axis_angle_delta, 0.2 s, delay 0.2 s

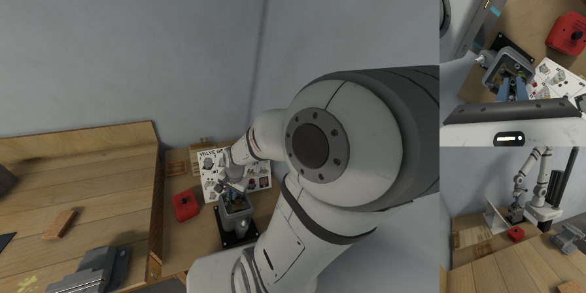R 335 8 226, -1 0 -100, 73 69 0, 14. Base. Camera 6 131 785, 75 -16 -64, -21 -98 0

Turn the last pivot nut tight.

position: 0.2 0.2 0.0; rotation: -0.01 0.00 -1.00 22.1; gripper: 0.0
base: 0.0 0.0 0.0
